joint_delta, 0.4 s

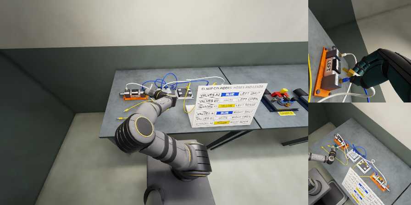R joints -84 50 -81 136 -38 -73 32, 481 175 1006, 61 17 -77, 35 82 46, 8, tips 14 27 105, 20 48 105, 6 48 105. Torso joints 582. Base. Camera 12 155 1544, 59 -3 -81, -6 -100 0

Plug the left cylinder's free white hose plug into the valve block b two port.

R692651556485594339225492t502516494i499491497m499493497 B500500500
